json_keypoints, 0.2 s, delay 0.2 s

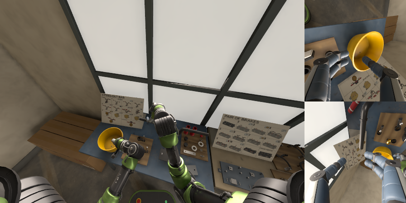R 522 14 1155, 53 34 -78, -85 18 -50, 44, tips 0 -31 146, 12 30 147, -12 30 147. L 411 246 931, 26 46 -85, 42 74 53, 32, tips 0 25 145, 12 -24 147, -12 -24 147. Base. Camera 115 1 1652, 72 1 -69, 1 -100 0
{"right": {"points": [458.4, -26.3, 1248.3, 548.9, 8.8, 1170.9, 494.8, 20.2, 1139.0], "thumb": [0.0, -30.9, 145.7], "index": [11.5, 30.0, 146.5], "middle": [-11.5, 30.1, 146.5]}, "left": {"points": [379.9, 190.9, 1032.3, 421.7, 265.4, 944.2, 399.8, 227.4, 916.9], "thumb": [0.0, 25.3, 145.4], "index": [11.5, -23.5, 146.8], "middle": [-11.5, -23.5, 146.8]}, "base": [0.0, 0.0, 0.000]}

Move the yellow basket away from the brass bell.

{"right": {"points": [457.7, -26.5, 1248.6, 548.4, 8.6, 1171.3, 494.1, 20.0, 1139.3], "thumb": [0.0, -31.4, 145.0], "index": [11.5, 30.5, 146.4], "middle": [-11.5, 30.5, 146.4]}, "left": {"points": [403.1, 181.7, 1005.7, 445.8, 256.2, 918.0, 424.0, 217.9, 890.3], "thumb": [0.0, 25.4, 146.1], "index": [11.5, -24.4, 146.7], "middle": [-11.5, -24.4, 146.7]}, "base": [0.1, 0.0, 0.000]}
